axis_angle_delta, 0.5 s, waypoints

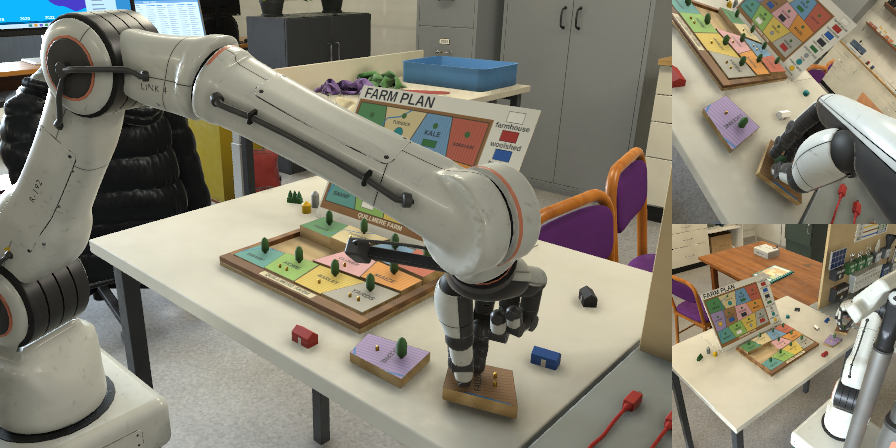R 387 -466 848, 8 4 -100, 90 43 9, 2, tips 21 53 177, 35 76 179, 9 77 178, -14 57 90, -30 56 80. Base. Camera -195 -837 1284, 66 67 -35, 71 -70 -1

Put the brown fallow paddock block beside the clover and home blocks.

position: 1.7 4.4 7.4; rotation: -0.01 -0.01 -1.00 11.3; gripper: 0.0; thumb: 0.2 0.8 -0.2; index: -0.2 -0.6 -0.2; middle: 0.0 -0.3 -0.2; ring: 0.0 0.1 -0.7; little: 0.0 0.2 -0.5
base: 0.0 0.0 0.0
